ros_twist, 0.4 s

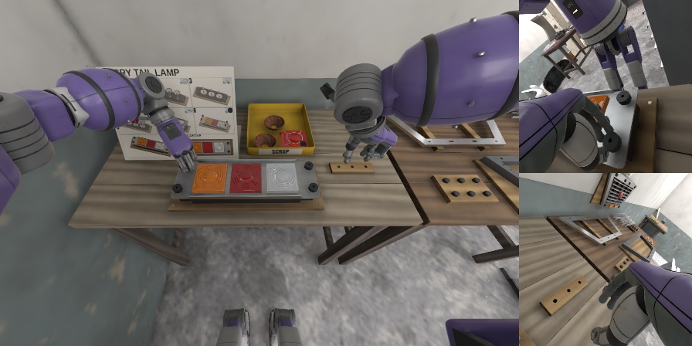R 421 -252 153, 0 0 -100, 27 -96 0, 36, tips 15 21 124, 24 72 125, 6 72 126, -10 41 66. L 470 231 58, -1 -2 -100, 76 65 -2, 11, tips 5 -37 121, 24 -64 125, 6 -60 123, -10 -41 60. Base. Head 0 54. Camera 111 -1 514, 58 0 -81, 0 -100 0

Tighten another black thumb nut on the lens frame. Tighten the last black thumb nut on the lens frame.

right_twist: {linear: {x: 0.000, y: 0.000, z: 0.000}, angular: {x: 0.00, y: 0.00, z: 0.00}}
right_gripper: {position: 0.037}
right_thumb: {thumb_x: 0.000, thumb_y: 0.000, thumb_z: 0.000}
right_index: {index_x: 0.000, index_y: 0.000, index_z: 0.000}
right_middle: {middle_x: 0.000, middle_y: 0.000, middle_z: 0.000}
right_ring: {ring_x: 0.000, ring_y: 0.000, ring_z: 0.000}
left_twist: {linear: {x: 0.001, y: 0.001, z: 0.008}, angular: {x: 0.00, y: -0.02, z: 0.08}}
left_gripper: {position: 0.039}
left_thumb: {thumb_x: 0.004, thumb_y: 0.019, thumb_z: 0.003}
left_index: {index_x: 0.000, index_y: -0.011, index_z: 0.000}
left_middle: {middle_x: 0.001, middle_y: -0.008, middle_z: 0.001}
left_ring: {ring_x: 0.000, ring_y: 0.001, ring_z: 0.005}
cmd_vel: {linear: {x: 0.000, y: 0.001}, angular: {z: 0.002}}
head: {pan: 0.00, tilt: 0.00}
